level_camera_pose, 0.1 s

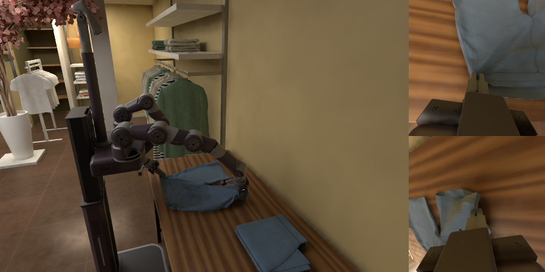R 194 788 1140, 12 91 39, 29 35 -89, 3. L -289 840 1440, 66 74 15, 23 0 -97, 5. Base. Camera 877, 0 36 93, 100 1 0
R549697535512591539529535411003 L428710610566574515523500403005 B500500500

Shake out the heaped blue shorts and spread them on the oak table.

R547692538512594532530528409005 L428710610566574515523500403000
